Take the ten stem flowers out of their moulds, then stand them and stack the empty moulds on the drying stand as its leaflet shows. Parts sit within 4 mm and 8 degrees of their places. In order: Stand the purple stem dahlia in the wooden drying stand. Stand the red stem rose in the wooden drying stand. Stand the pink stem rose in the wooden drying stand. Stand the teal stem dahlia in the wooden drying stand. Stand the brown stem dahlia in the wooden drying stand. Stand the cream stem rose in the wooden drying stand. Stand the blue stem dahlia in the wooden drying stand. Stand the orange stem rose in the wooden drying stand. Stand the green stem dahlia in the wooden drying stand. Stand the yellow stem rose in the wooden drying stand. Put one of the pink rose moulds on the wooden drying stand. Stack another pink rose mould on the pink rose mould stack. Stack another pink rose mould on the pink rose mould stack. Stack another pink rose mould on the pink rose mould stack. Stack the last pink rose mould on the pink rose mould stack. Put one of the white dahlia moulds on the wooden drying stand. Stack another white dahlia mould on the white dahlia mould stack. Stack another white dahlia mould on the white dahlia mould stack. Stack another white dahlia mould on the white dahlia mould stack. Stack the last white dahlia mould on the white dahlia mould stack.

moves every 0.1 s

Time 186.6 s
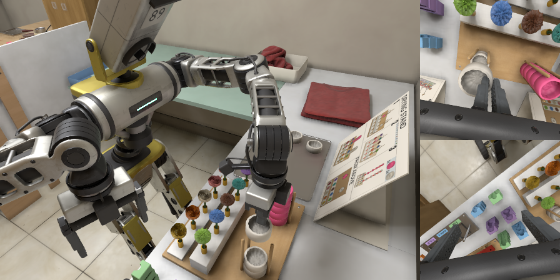C536 R452612329500600500580500560110e385578312 L525629348500600500549500587008e525574420

hold
hold
hold
hold
hold
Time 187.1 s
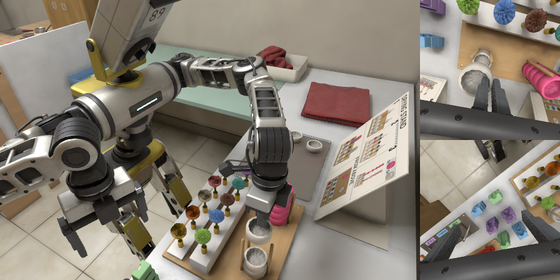C536 R452612329500600500580500560110e384578312 L526629347500600500549500587008e525574419

L500508500
L500518500
L500526501
L500530500
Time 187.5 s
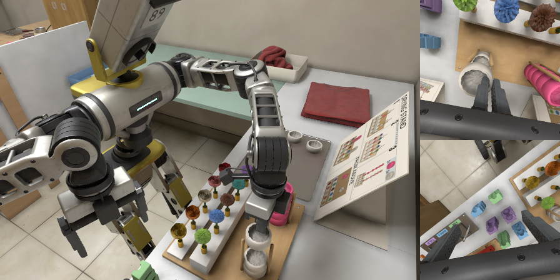C536 R452612329500600500580500560110e384578312 L526636347500600500549500587008e526577419

L500534500
L499535500
L499527500
L500517500500500500512
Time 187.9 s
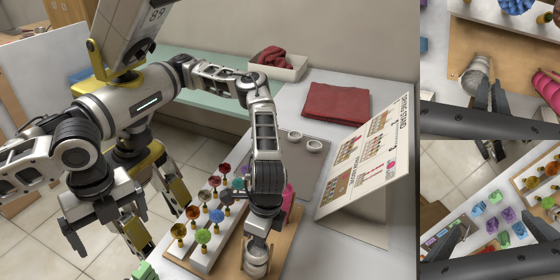C536 R452612329500600500580500560110e384578312 L525650347500600500549500587008e526584418

L500507500
L500502500
hold
L500498500
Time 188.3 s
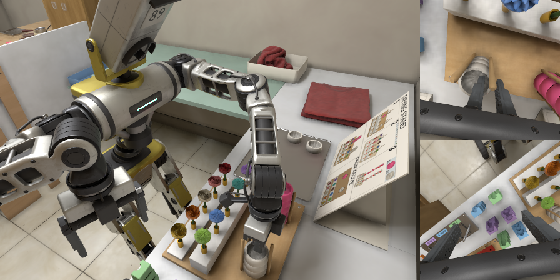C536 R452612329500600500580500560110e384578312 L525652347500600500549500587020e526585418

L500490500
L500479500
L501467501
L502460504
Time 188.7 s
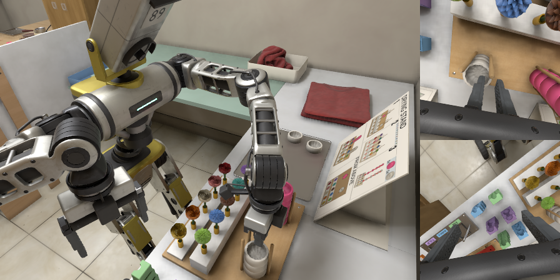C536 R452612329500600500580500560110e384578312 L526643347500600500549500587020e526581419

L509465517500498500500e510476518
L518477533500496500500
L523489543500495501500
L524497546500495501500
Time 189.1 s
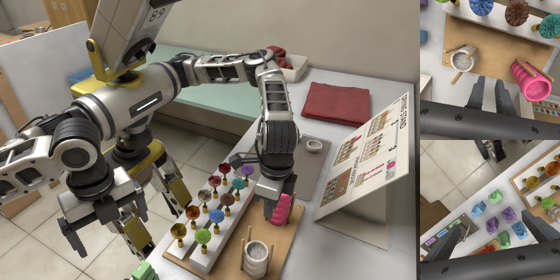C536 R452612329500600500580500560110e385578312 L533632360500600500545500589020e535573432

L525500546501495500500
L525500547501495500500
L525500547500495500500
L525501547500495500500e510497545
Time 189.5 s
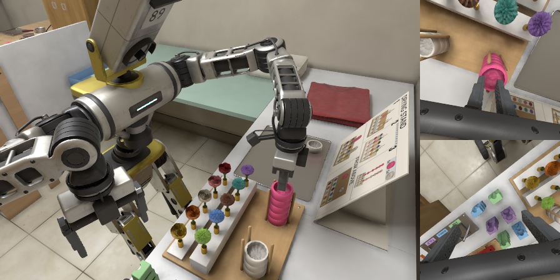C536 R452612329500600500580500560110e384578312 L544632380500600499538500593020e543572452

L525501546501495500500
L525501546501495500500
L525504547501494500500
L525508547500493500500
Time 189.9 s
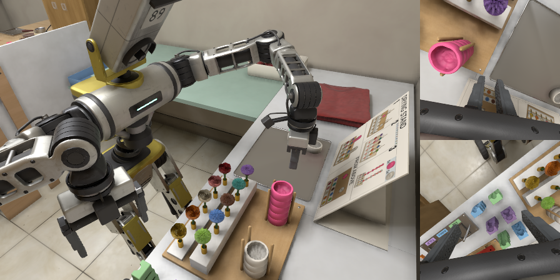C536 R452612329500600500580500560110e384578312 L556633400500600500530500595020e546572472

L525511545500493500500
L524514545501493501500e496507534
L524515545501493500500
L524515544500493500500
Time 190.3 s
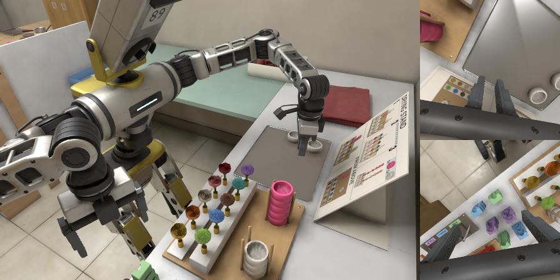C536 R452612329500600500580500560110e384578312 L568639420500600500519500598020e545576488

L523516544500493500500
L524517544500493500500
L524517544500492500500
L524516544501492500500
